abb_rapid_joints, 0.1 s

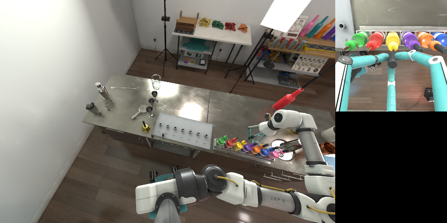R joints 79 120 -75 103 -83 94 -51, 213 -624 306, 1 1 -100, -82 -57 -1, 12, tips 0 -11 199, 13 7 199, -9 6 199. Torso joints 541. Base. Camera 34 -25 1149, 49 -8 -87, -17 -98 -1
MoveAbsJ [79.3,119.6,-74.8,102.7,-83.5,94.0,-51.0], vmax, fine, tool0;
g_MoveTo 11.6;
Set_thumb [0.0,-10.9,198.7];
Set_index [12.7,7.3,198.5];
Set_middle [-9.2,6.2,198.9];
Set_torso [541.5];
Set_base [0.0,0.0,0.0];

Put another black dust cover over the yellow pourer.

MoveAbsJ [79.0,120.4,-76.6,102.5,-83.9,92.2,-52.1], vmax, fine, tool0;
g_MoveTo 0.0;
Set_thumb [0.0,-1.3,195.2];
Set_index [-2.3,-1.2,192.8];
Set_middle [3.5,-0.3,193.9];
